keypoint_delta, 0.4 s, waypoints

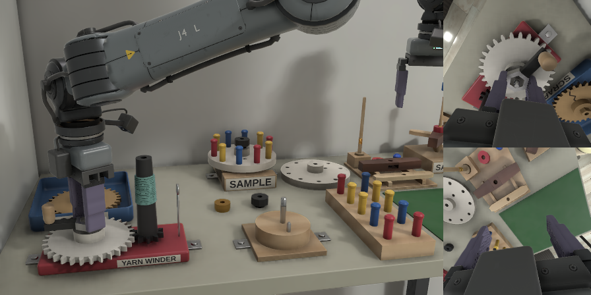R 409 203 927, 0 100 0, 98 0 -18, 94. L -203 324 658, 0 100 0, -65 0 76, 33. Base. Camera 388, 0 31 95, 100 0 0

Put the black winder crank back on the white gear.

R500500500 L500504499493500511508500493 B500500500
